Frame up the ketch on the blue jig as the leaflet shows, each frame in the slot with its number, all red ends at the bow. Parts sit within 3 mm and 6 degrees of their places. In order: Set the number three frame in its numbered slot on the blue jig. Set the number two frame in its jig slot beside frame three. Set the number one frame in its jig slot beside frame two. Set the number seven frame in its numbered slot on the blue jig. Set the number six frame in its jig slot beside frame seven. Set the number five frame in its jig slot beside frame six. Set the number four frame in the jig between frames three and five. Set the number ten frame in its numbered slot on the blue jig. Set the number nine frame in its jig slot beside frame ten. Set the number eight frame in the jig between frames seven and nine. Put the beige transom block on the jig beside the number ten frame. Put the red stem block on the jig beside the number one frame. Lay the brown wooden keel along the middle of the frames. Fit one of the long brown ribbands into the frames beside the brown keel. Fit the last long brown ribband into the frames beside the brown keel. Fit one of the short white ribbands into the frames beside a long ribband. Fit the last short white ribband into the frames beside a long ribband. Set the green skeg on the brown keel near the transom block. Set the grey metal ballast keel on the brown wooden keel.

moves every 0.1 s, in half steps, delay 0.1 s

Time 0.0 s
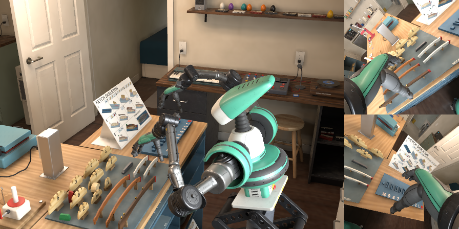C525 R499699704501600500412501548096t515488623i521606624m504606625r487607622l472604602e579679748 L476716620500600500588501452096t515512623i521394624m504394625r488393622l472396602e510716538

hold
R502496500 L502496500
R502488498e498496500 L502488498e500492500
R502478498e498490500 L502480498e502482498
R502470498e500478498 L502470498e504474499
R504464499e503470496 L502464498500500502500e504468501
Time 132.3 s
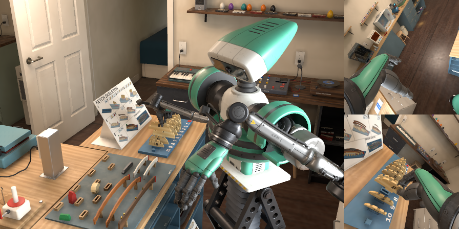C525 R489736733504599511532488594001t515539625i524556626m507555626r490543556l478541551e553699661 L514646455500600500583500556096t515512623i521394624m504394625r488393622l472396602e607638449

R505552507
R500532502
R498516500
R500508498
hold
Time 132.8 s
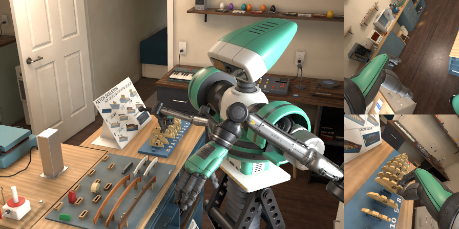C525 R490745734504599511533488593001t515539625i524556626m507555626r490543556l478541551e553700660 L514646455500600500583500556096t515512623i521394624m504394625r488393622l472396602e607638449

hold
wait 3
R500500500498498500500
R498502502496498499500
R498504502494498501500
R498504502494498501500
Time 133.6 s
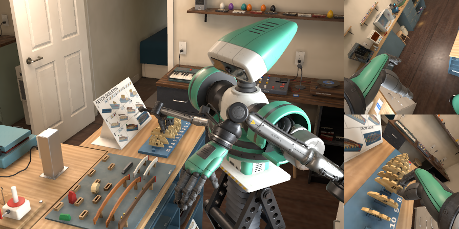C525 R490745734504600509532491594001t515539625i524556626m507555626r490543556l478541551e552700660 L514646455500600500583500556096t515512623i521394624m504394625r488393622l472396602e607638449

R500504502
R500508500
R500510498
R500512500
R500512500
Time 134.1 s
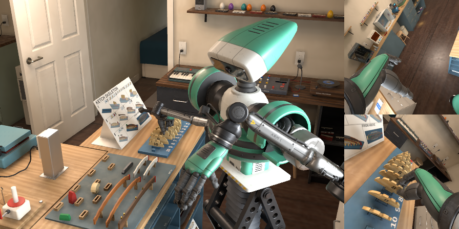C525 R490748734504600507532492595001t515539625i524556626m507555626r490543556l478541551e552701660 L514646455500600500583500556096t515512623i521394624m504394625r488393622l472396602e607638449

R500510500
R500510500
hold
R500502500
hold
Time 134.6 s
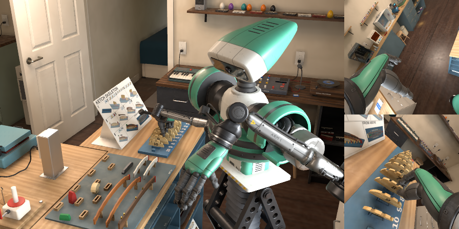C525 R490750734504600507532492594001t515539625i524556626m507555626r490543556l478541551e551701659 L514646455500600500583500556096t515512623i521394624m504394625r488393622l472396602e607638449

hold
R500500500t501509497i499496499m499495498e503496507
R500498500t500502500i500499500m500499500
Rt500499500i500501500m500501500
R500498500t500499500i500501500m500501500
R498498498t500499499i500502499m500502499
